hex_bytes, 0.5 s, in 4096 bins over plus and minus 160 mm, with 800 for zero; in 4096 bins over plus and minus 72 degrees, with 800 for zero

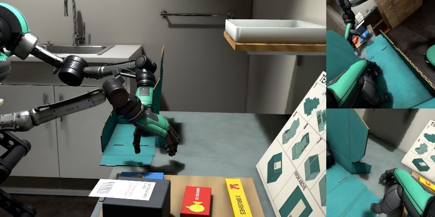R -24 402 1069, -5 95 32, 98 -2 21, 70, tips 15 4 124, 21 89 125, 4 89 125, -13 90 122, -28 91 108. L -72 428 1334, 1 100 0, 0 0 100, 57, tips 15 -10 124, 21 -83 125, 4 -82 125, -13 -84 121, -27 -83 111. Base. Camera 1245, 0 26 97, 100 -1 0

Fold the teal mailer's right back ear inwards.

7F882A81380080080044E8008008008008008008008008008008008008008008008017FE80F8008008006338008008007F57F38048037EF809800800800800800800800800800
